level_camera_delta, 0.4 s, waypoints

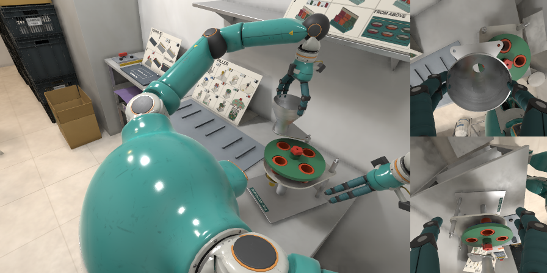R 436 498 415, -17 90 40, -93 -1 -37, 126, tips 0 -75 146, 12 74 147, -12 74 147. L 308 376 684, -1 100 0, 24 1 -97, 103, tips 0 61 146, 12 -58 147, -12 -59 147. Base. Camera 748, 3 62 79, 100 -4 0

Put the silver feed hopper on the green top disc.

R500500500500500500500t500500500i500499500m500500500 L573489444499502499486t500461497i500531499m500533499 B500500500
